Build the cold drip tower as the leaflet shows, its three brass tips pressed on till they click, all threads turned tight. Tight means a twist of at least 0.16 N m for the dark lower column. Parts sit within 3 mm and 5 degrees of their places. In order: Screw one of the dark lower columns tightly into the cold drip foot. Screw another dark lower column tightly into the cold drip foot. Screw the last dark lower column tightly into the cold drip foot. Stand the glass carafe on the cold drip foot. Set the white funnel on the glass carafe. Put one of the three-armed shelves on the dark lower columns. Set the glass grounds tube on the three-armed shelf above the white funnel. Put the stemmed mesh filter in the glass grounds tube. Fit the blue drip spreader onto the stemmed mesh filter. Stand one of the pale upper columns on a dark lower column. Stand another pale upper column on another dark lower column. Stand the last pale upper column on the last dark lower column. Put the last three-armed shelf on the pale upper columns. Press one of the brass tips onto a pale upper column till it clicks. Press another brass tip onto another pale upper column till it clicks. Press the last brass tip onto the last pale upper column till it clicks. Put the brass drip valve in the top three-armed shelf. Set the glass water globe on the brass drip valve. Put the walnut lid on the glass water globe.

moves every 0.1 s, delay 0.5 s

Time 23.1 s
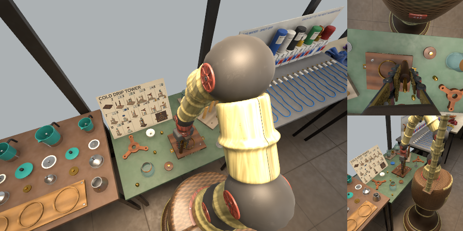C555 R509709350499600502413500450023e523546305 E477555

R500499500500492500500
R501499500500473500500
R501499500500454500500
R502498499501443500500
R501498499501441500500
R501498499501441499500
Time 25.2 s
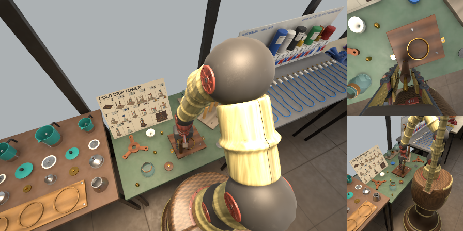C555 R509709350499600501598500521032e524546305 E477555

R501498500500441500500
R501499500500441500500
R501499500500441500500
R501499499500441500500
R501498499500441500500
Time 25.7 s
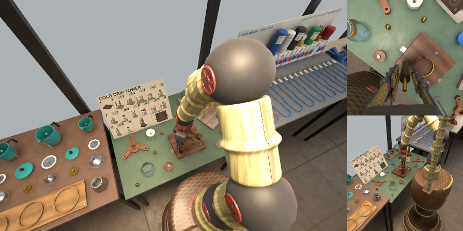C555 R509709350499600500532500595032e524547305 E477555

R501498499500441501500
R501498500500441501500
R501499500500445500500
R501499500500464500500
R501499499500485500500
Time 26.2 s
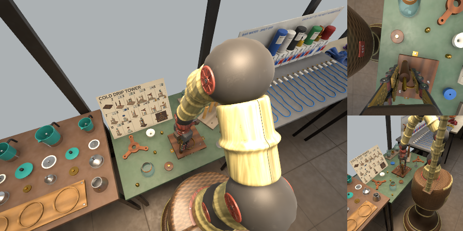C555 R509709350500600500435500576032e523547305 E477555

hold
hold
R501498499500500500484
R500499499500501500500
R500499499500503500500
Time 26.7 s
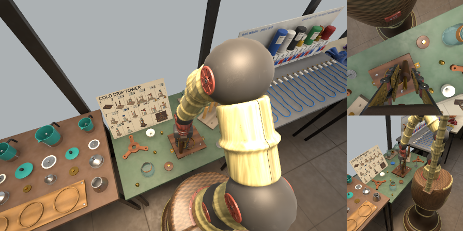C555 R509709350500600500400500494032e523547305 E477555

R501499499500508500500
R501498500500526500500
R501498500500546500500
R501498500501557500500
R501498499501559500500
R501498500500559500490
